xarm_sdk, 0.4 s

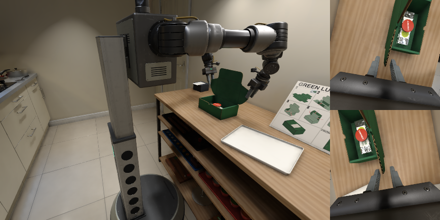R 659 -175 164, -1 37 -93, 100 0 0, 28. L 655 177 166, 0 -37 -93, -100 -1 1, 30. Base. Camera -210 -781 499, 39 82 -42, 90 -43 -1
right.set_servo_cartesian([659.1, -175.5, 164.5, -179.8, -21.9, 90.1])
right.set_gripper_position(220)
left.set_servo_cartesian([655.1, 176.9, 165.7, 179.5, -21.9, -89.4])
left.set_gripper_position(232)
base.move(0.0, 0.0, 0.0)

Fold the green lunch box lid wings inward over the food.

right.set_servo_cartesian([658.4, -174.2, 163.2, -180.1, -22.0, 90.1])
right.set_gripper_position(3)
left.set_servo_cartesian([653.6, 176.2, 164.5, 179.8, -21.9, -89.4])
left.set_gripper_position(3)
base.move(0.1, 0.0, 0.0)
